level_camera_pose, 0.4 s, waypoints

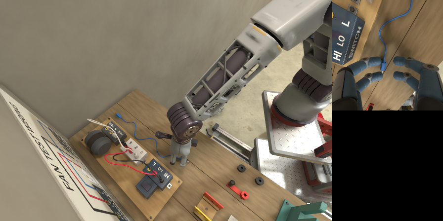R 24 615 244, -3 100 3, 22 -2 97, 23, tips 19 -20 131, 18 19 130, -18 20 131, -18 -19 131. Base. Camera 655, -4 80 60, 100 5 0
R506654311497600503522498597023t500500500i500500500m500500500r500500500 B500500500

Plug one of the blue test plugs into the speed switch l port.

R506654311497600503567500574023t500501500m500499500
